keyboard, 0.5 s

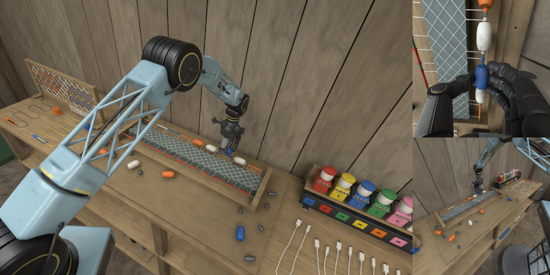R 162 768 827, -2 100 -3, 50 4 87, 26, tips 0 -23 175, 30 20 176, 0 26 178, -30 21 177. Base. Camera 878, 5 65 76, 100 -7 0

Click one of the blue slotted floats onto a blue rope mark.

> a2 f27 w1 x15 index 0 1 1
